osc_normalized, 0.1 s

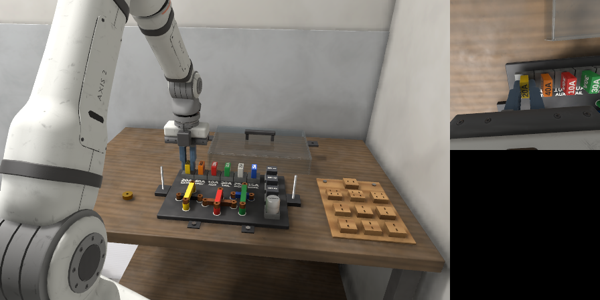R 544 129 43, 0 0 -100, 36 -93 0, 13. Base. Camera -94 -317 458, 80 42 -43, 47 -88 1

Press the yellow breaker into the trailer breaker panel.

[0.000, 0.000, 0.000, 0.000, 0.000, 0.000, 0.59, 0.000, 0.000, 0.000]
